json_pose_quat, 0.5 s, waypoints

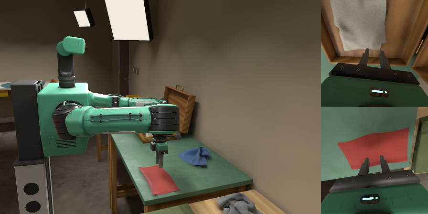R 483 -153 87, 0 0 -100, 4 -100 0, 32. L 665 386 63, -1 0 -100, 100 -7 -1, 32. Base. Camera 150 -1209 648, 29 93 -24, 96 -29 3
{"right": {"position": [0.483, -0.153, 0.087], "rotation": [0.002, 1.000, 0.020, 0.000], "gripper": 0.032}, "left": {"position": [0.665, 0.386, 0.063], "rotation": [0.004, -0.732, -0.681, 0.003], "gripper": 0.032}, "base": [0.000, 0.000, 0.000]}

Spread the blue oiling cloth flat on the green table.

{"right": {"position": [0.517, -0.151, 0.104], "rotation": [0.002, 1.000, 0.016, 0.000]}, "left": {"position": [0.669, 0.361, 0.107], "rotation": [0.002, -0.845, -0.534, 0.002]}}
